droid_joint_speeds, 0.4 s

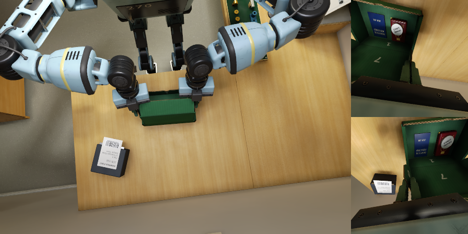R joints 127 33 -98 116 -103 80 80, 495 -104 1043, 41 3 -91, -9 100 -1, 8. L joints 131 32 -103 116 -101 76 81, 494 100 1044, 41 -4 -91, 10 100 0, 2. Torso joints 446. Base. Camera 635 16 1827, -13 1 -99, 14 99 0

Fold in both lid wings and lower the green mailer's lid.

[0.04, -0.13, -0.08, 0.09, -0.21, 0.10, 0.68, 0.95, 0.00, -0.12, -0.04, 0.08, -0.22, 0.13, 0.66, 0.96, -0.003, 0.000, 0.000, 0.000]
